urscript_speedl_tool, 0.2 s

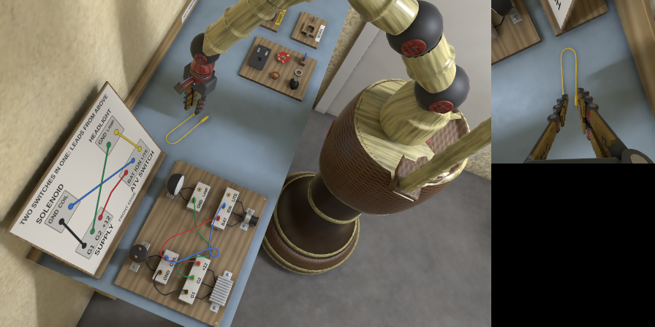R 6 1144 682, -7 100 -5, -73 -2 68, 21. Base. Camera 2127, 14 91 39, 99 -15 0

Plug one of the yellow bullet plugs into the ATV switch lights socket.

speedl(in_tool([-0.042, 0.030, 0.093, 0.11, -0.22, 0.06]), a=5)
rq_move(214)
set_base([0.000, 0.000, 0.00])
